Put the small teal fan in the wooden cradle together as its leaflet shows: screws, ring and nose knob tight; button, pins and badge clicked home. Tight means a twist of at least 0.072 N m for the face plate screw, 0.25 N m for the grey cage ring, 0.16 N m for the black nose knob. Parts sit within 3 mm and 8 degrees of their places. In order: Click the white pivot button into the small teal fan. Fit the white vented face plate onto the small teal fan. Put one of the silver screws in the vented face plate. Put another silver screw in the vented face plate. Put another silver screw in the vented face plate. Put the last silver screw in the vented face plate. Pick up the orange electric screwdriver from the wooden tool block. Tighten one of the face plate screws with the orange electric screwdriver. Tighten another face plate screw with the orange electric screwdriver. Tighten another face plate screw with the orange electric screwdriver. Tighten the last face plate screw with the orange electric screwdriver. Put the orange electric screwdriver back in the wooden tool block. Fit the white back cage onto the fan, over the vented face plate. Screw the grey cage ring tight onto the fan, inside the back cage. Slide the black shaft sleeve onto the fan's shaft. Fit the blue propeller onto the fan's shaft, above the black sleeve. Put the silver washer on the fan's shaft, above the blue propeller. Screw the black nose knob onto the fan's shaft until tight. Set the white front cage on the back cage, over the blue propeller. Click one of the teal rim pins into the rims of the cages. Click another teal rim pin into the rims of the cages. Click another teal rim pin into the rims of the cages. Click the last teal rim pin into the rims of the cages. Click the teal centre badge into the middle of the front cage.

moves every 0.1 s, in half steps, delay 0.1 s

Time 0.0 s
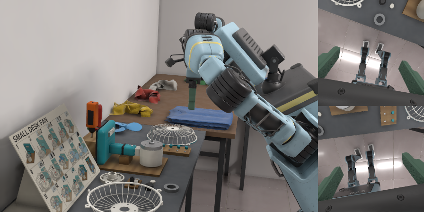C515 R547590709499600500509500600110e577573769 L533600632500600500509500600110e551570561

hold
L500502500
R500502500e501498502 Le499496498
Re501494504 Le499492496
Re502488506 Le499488496
Re502486508 Le498486494
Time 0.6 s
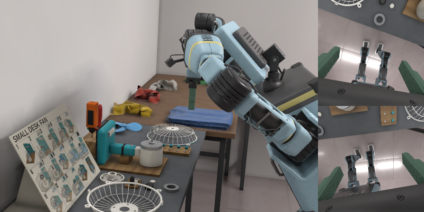C515 R547590709499600500509500600110e577572770 L533600632500600500509500600110e551569561

R500502500e505484509 L498502501e500482494
Re505480509 Le500478494
Re505478509 L500502500e500476494
R498502501e505476509 Le500474494
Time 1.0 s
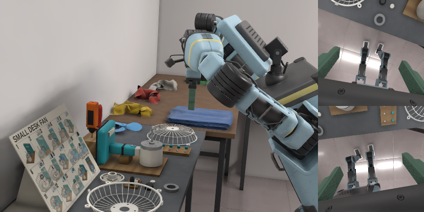C515 R547591709499600500509500600110e578568772 L533600632500600500509500600110e551565560

Re505476509 Le500474494
R500502500e507472508 Le502472493
Re509472508 Le503472495
Re509472508 Le505472496
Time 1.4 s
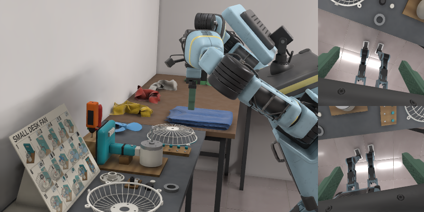C515 R546591709499600500509500600110e579563774 L533600632500600500509500600110e551559558

R500500500e508474506 Le505474496
R500498500e508476504 Le506476498
Re508480504 Le506478498
R502498499e507484502 L500498500e504482499
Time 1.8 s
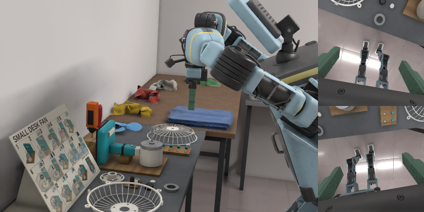C515 R546591709499600500509500600110e581557775 L533600632500600500509500600110e552553558

Re504486501 L502496499e504488499
Le502494499
hold
hold
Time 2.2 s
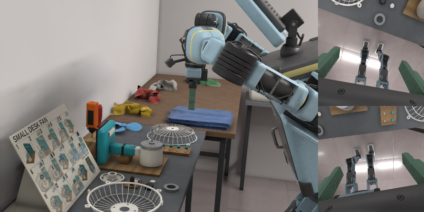C515 R547590709499600500509500600110e582554775 L533600632501600500509500600110e553550558

hold
hold
hold
B503500498
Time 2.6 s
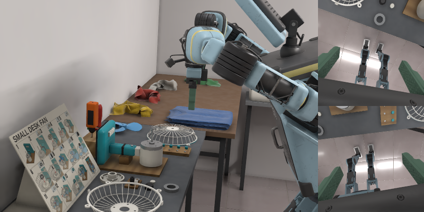C515 R547590709499600500509500600110e582554775 L533600632500600500509500600110e553550558

B515499491
B531497482
B544496475
B549496472
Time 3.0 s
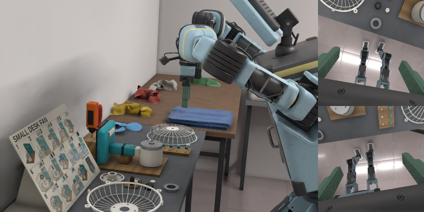C515 R541590713499600500512500599110e579554778 L525599637500600500513500599110e544550561

B546496473
B534497480
B517499490
hold
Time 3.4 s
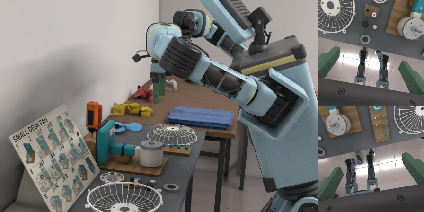C515 R526591724500600500519500598110e570554785 L505600650501600500520500598110e519550572

hold
hold
hold
hold
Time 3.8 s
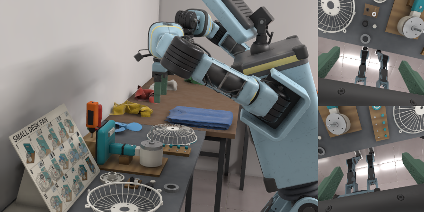C515 R528590723499600500519500598110e570554786 L507599649500600500520500598110e518550572

hold
hold
R505518515 L501524502500492500460
R507540535 L499550503500484500460
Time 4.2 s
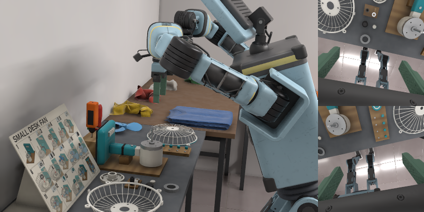C515 R528591724499600500519500598110e570554786 L506600649500600500519500598110e518550572

R511558553 L497574505500476500460
R514566563 L496586508500470500460
R517572564 L498594507500470500460e485528507
R517572564 L497592505500470500470
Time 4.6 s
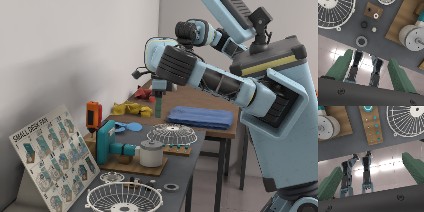C515 R530604736499600500519500598110e577563793 L505617650501600500500500600059e515556573

R517572564 L497592505500470500500
R515574565 L497596505500468500500
R513566559 L496592508501468502500
R512556551 L496592508501470502500e485536520
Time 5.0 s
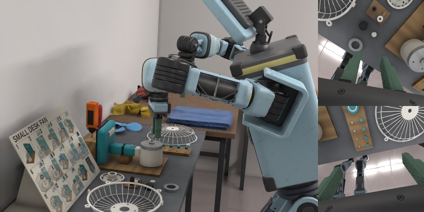C515 R533620750499600500519500598110e589573801 L505637652501600500476500597036e511564576

R509538535e533514510 L497594505500470500500
R505522522 L497592503502470499500
R501508508 L497582505503472501500
R501504502 L499572503500476500500
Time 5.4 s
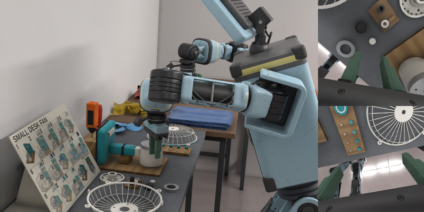C515 R535627756499600500519500598110e596577803 L504657653501600500455500589036e508573580

L497550503500484500500
L499530503501490502500
L501512502
hold
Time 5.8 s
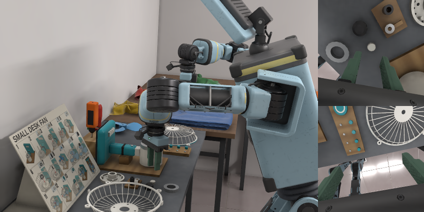C515 R535627757499600500519500598110e597578803 L504667654500600500445500584036e507581582

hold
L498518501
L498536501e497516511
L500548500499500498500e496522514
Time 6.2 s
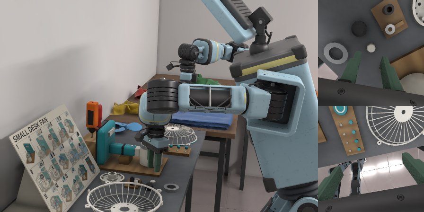C515 R535627756499600500519500598110e597578803 L504670654500600501445500584036e507582583

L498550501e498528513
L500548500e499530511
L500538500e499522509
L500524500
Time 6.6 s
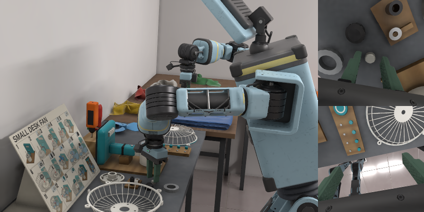C515 R535627756499600500519500598110e597577803 L504680654501600500445500584036e506587586

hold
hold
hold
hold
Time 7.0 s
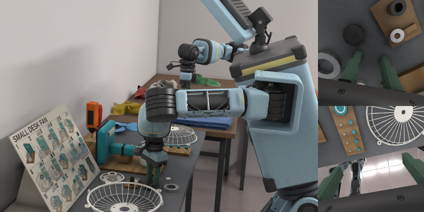C515 R535627756499600500519500598110e597578803 L504682654501600500445500584036e506589586

hold
hold
L500482500
L503462501
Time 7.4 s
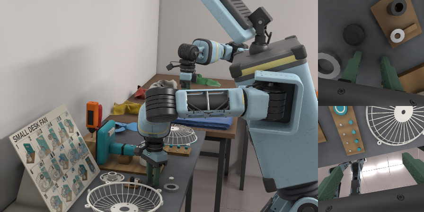C515 R535627756499600500519500598110e597578803 L504682654501600500445500584036e506589586

L518454509500506500500
L533458519500514500500
L550466530500520500500
L557472534500524500500
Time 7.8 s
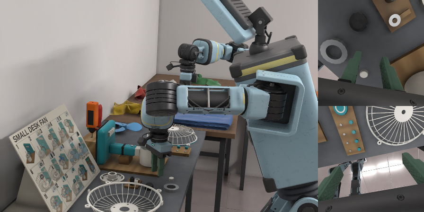C515 R535627756499600500519500598110e597578803 L509672657501600501451500587036e506584586

L557480532500524500500e497482537
L549482528500520500500
L534488520500514500500
L521494512499508498500
